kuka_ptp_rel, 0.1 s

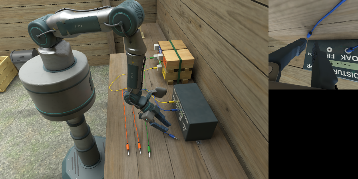R joints 37 72 113 0 -54 7, 503 -362 63, 60 -46 -65, 67 74 9, 22. Torso joints 410. Camera 191 -873 810, 20 74 -65, 95 -30 -4

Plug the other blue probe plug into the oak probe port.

PTP_REL {A1 -1.28, A2 0.74, A3 -0.76, A4 3.91, A5 -1.48, A6 0.98}
